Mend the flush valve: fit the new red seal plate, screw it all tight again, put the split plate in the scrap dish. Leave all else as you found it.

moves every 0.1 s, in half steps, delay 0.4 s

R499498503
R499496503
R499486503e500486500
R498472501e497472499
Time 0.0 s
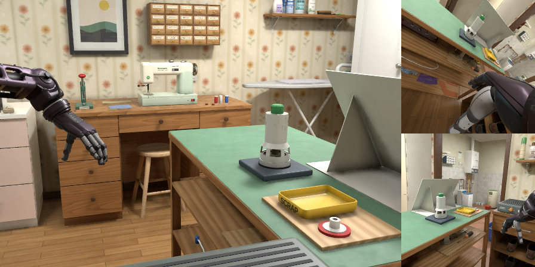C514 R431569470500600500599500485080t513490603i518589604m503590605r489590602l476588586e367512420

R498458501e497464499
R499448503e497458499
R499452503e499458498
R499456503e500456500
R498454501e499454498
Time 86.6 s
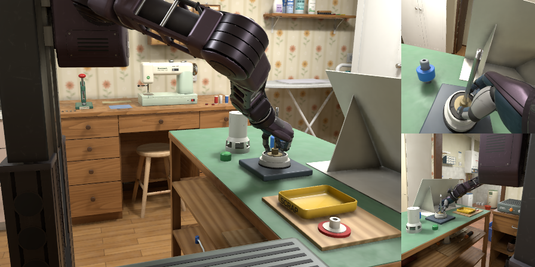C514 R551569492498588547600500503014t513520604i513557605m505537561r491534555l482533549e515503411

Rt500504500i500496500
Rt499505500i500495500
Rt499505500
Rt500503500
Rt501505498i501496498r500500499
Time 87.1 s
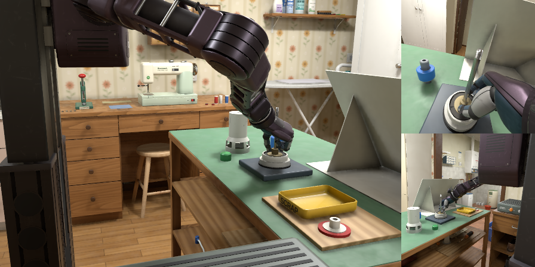C514 R551569492498588547600500503010t513523605i513555605m505536562r492534556l482533550e515503411

Rt501509497i501491497m500500498r500500498l501500498
Rt501512496i502488496m500500497r500500497
R499496503e504492500
R499476503t501512496i502488496m500500497r500500498l501500498e507478496
R499452503m500500497r500500498
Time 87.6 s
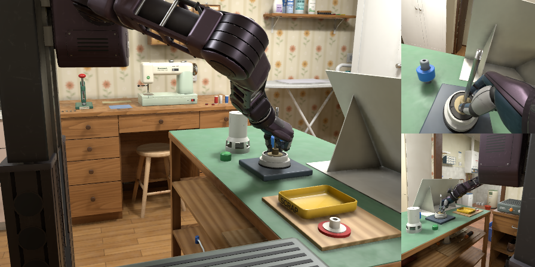C514 R551569492498588547600500503006t513526605i513552606m505537562r492534556l482533550e515503411

R498434501499500498500r500500498l500500498
R498424501
R498422501m500500497r500500498l500500498
R499420503e504448487
R499422503
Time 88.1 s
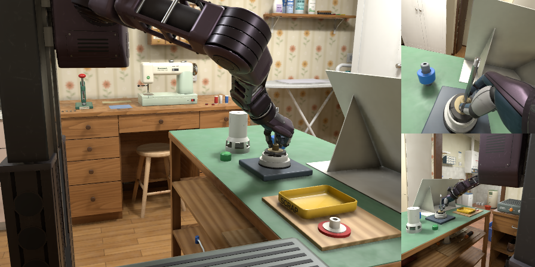C514 R551565492498588547600500503005t513527604i513551605m505537558r492534552l483533547e516500410

R498422501m500500498r500501498l500501498
R496420502
R498424501
R498430492500502500500e495454489
R499442480500506500500m500501499r500501499l500501499
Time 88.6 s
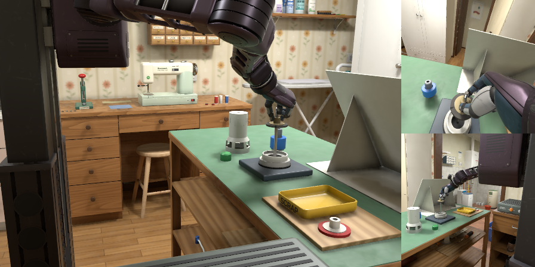C514 R551546492499589546600499503005t513527604i513551605m505537555r492533550l482533545e517489407

R497472454500512500500
R499500431500520500500
R500532406500526500500
R499552395500528500500r499501499
R499566391500530500500
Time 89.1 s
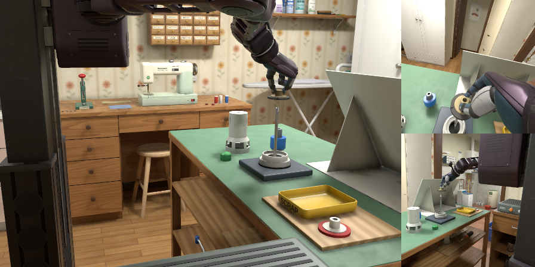C514 R551529490500589547600499502005t513527604i513551605m506537553r492534548l482534543e515478404

R500572393500530500500e442520451
R501578394500530500500
R500580397498528501500
R500578402498528501500
R501574408500526500500
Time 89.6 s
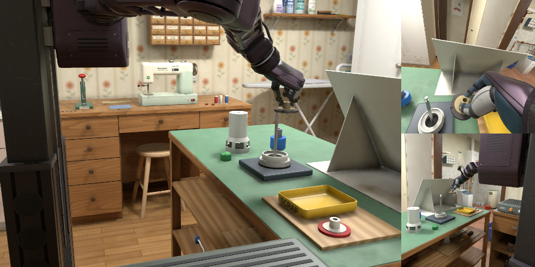C514 R552536468509588546598499481005t513527604i513551605m506538552r491536547l482535542e503483390

R499566422500522500500
R498552438500518500500
R498530465
hold
hold
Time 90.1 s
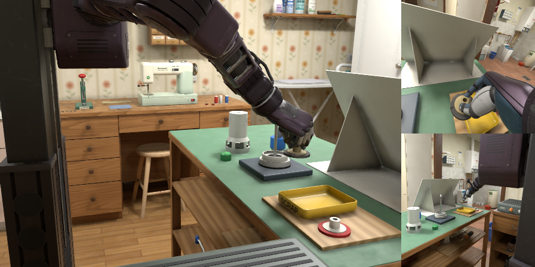C514 R553555443520588543591500458005t513527604i513551605m506538552r491536547l482535542e492487382

hold
hold
Rt503512496
hold
R502498504
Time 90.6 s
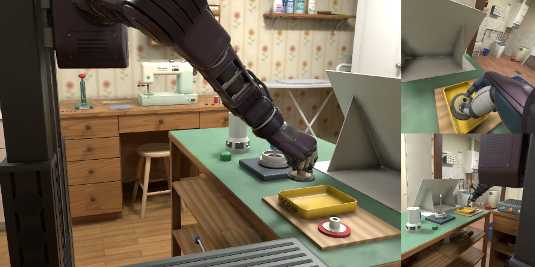C514 R553563434523588541587500451005t513527604i513551605m506538552r491536547l482535542e489489381

hold
hold
R501500502t500512497
hold
hold
R498518492
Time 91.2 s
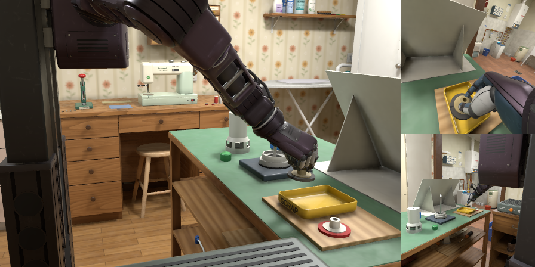C514 R553563434523588541587500451005t514527604i513551605m506538552r491536547l482535542e489489381

R500536482
R499552485
R499554494e516520514
R498546501
R499534503
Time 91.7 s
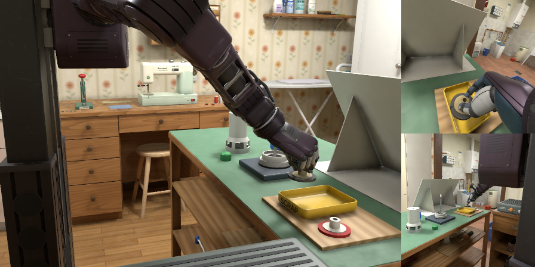C514 R553564434523588541587500451005t513527605i513551605m506538552r491536547l482535542e489489381

R498518501
hold
R498500501
hold
hold
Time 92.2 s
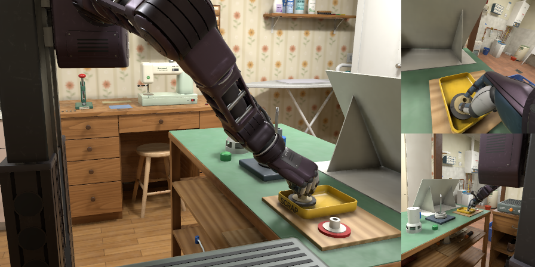C514 R553575432523588541587500451005t513527605i513551605m506538552r491536547l482535542e492494384

Rt501506498i501494498
R501500502t500499500i500499500
Rt500498500i500502500
Rt500496500i500504500
Rt500492500i500510500m500500502r500500501l500500501
Rt500492500m500497504r500498505l501497503
Rt500495500i500505500m500498506r500499504l500499504
Rm500499506r501498504l501499505
Rm500501505r500500504l500500504
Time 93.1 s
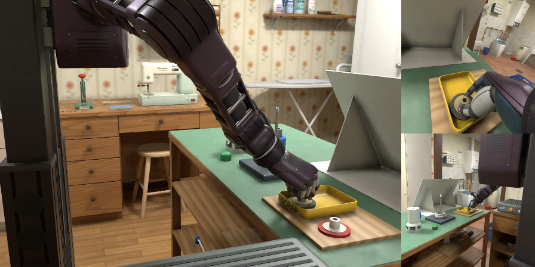C514 R553576432523588541587500451010t513523605i513554605m506538553r491536547l482535542e492495384

Rm500501504r500500504l501499503
hold
R498498501l500500501
R498486501r500500501
R498466501
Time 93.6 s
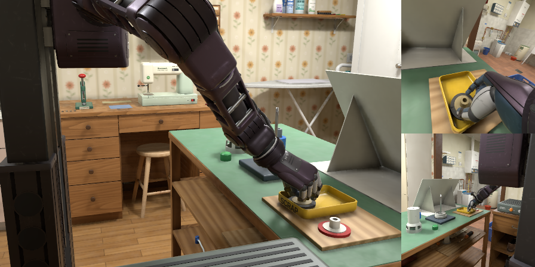C514 R553576432523588541587500451019t513517605i513561605m506536560r492534553l482533548e492495384

R500450496500502500500
R500448482500504500500
R503454456500510500500
R506468428498514501500
R507484407500518500500
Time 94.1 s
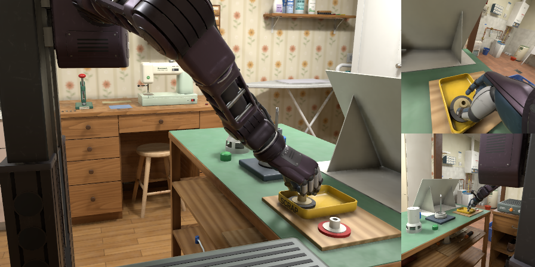C514 R553572431523588541587500451019t513517605i513561605m506537562r491534555l482533550e491493383

R508496395499520498500
R507504398499520498500
R506508414500518500500
R505508444500514500500
R503504474
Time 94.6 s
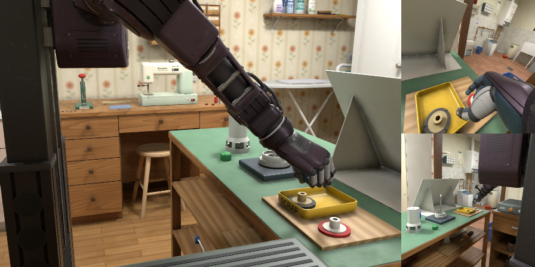C514 R555564416527588538582500442019t513517605i513561605m506537562r491534555l482533550e483487378

hold
hold
hold
hold
R506516508
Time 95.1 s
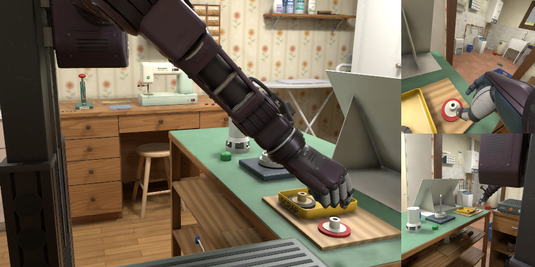C514 R556566400532588535575500433019t513517605i513561605m506537562r491534555l482533550e479485375

R512532514
R516542519e539518519
R516540519
R515534517
R509532513
R505518509
